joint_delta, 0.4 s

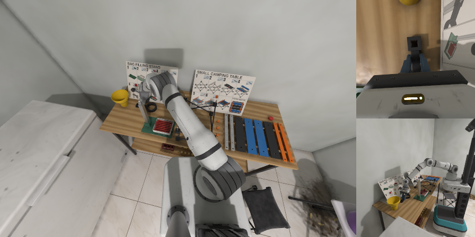R joints -34 68 65 26 35 114, 638 458 17, 6 34 -94, 99 -17 0, 22. Torso joints 511. Base. Camera -5 151 790, 55 1 -83, 1 -100 0

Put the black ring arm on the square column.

R500485510498503503479 B500500500
